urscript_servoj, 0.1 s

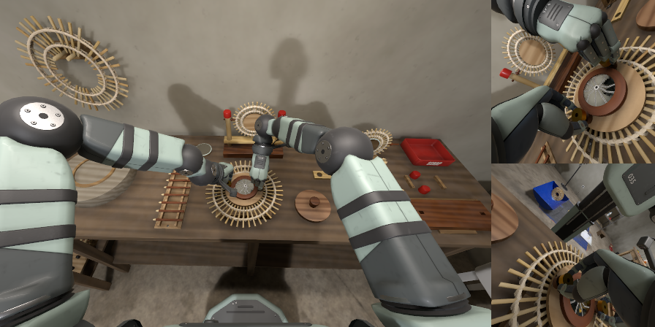R joints 104 -6 17 50 -21 -87 -131, 505 -52 83, 1 0 -100, -97 23 -1, 11, tips 14 22 105, 13 54 105, 6 38 53, -8 36 47. L joints 118 17 42 111 30 20 -25, 511 63 78, -1 0 -100, -93 36 1, 10, tips 13 -23 104, 13 -54 105, 6 -38 53, -8 -36 47. Torso joints 769. Base. Head 0 50. Camera 134 1 647, 63 0 -77, 0 -100 0
servoj([1.8150, -0.1103, 0.3050, 0.8765, -0.3713, -1.5152, -2.2873]) # right
rq_move(221) # right
set_thumb([0.014, 0.022, 0.105]) # right
set_index([0.013, 0.054, 0.105]) # right
set_middle([0.006, 0.038, 0.053]) # right
set_ring([-0.008, 0.036, 0.047]) # right
servoj([2.0666, 0.3029, 0.7379, 1.9310, 0.5319, 0.3500, -0.4395]) # left
rq_move(223) # left
set_thumb([0.013, -0.023, 0.104]) # left
set_index([0.013, -0.054, 0.105]) # left
set_middle([0.006, -0.038, 0.053]) # left
set_ring([-0.008, -0.036, 0.047]) # left
set_torso([0.769])
set_base([0.000, 0.000, 0.0000])
set_head([-0.0006, 0.8789])

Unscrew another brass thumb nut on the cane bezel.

servoj([1.7834, -0.1753, 0.2499, 0.7927, -0.4314, -1.6121, -2.3736]) # right
rq_move(255) # right
set_thumb([0.014, 0.024, 0.104]) # right
set_middle([0.006, 0.037, 0.053]) # right
servoj([2.0665, 0.2187, 0.7742, 1.9245, 0.7035, 0.3913, -0.1468]) # left
rq_move(255) # left
set_thumb([0.012, -0.025, 0.104]) # left
set_index([0.013, -0.053, 0.104]) # left
set_middle([0.006, -0.038, 0.052]) # left
set_ring([-0.008, -0.035, 0.048]) # left
